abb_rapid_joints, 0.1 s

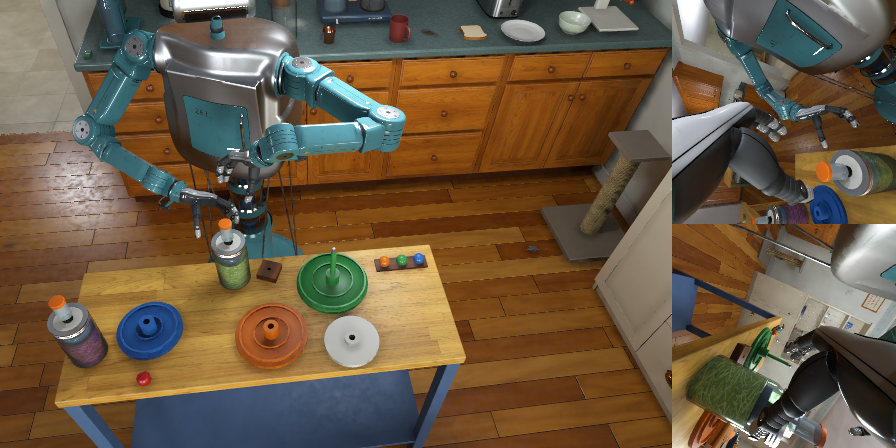R joints 39 33 -76 109 81 -19 -118, 352 77 130, 64 67 -38, -72 70 0, 96, tips 15 -12 123, 22 106 124, 4 106 125. L joints 93 66 -77 117 126 -66 -78, 386 177 349, 33 -23 -91, 48 87 -5, 81, tips 15 1 125, 21 -95 126, 4 -95 126. Torso joints 390. Base. Camera 1230 648 1272, -65 -16 -75, -27 96 3
T_ROB_R: MoveAbsJ [38.7,32.6,-76.3,109.5,80.8,-19.4,-118.0], vmax, fine, tool0;
T_ROB_R: g_MoveTo 96.0;
T_ROB_R: Set_thumb [15.4,-12.2,123.0];
T_ROB_R: Set_index [21.5,105.5,124.2];
T_ROB_R: Set_middle [4.2,106.1,125.3];
T_ROB_L: MoveAbsJ [93.3,65.9,-77.5,117.3,125.6,-66.1,-78.3], vmax, fine, tool0;
T_ROB_L: g_MoveTo 80.7;
T_ROB_L: Set_thumb [14.6,1.2,124.6];
T_ROB_L: Set_index [21.4,-94.5,125.7];
T_ROB_L: Set_middle [3.9,-94.5,125.6];
Set_torso [390.1];
Set_base [0.0,0.0,0.0];

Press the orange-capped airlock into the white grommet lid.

Stop;
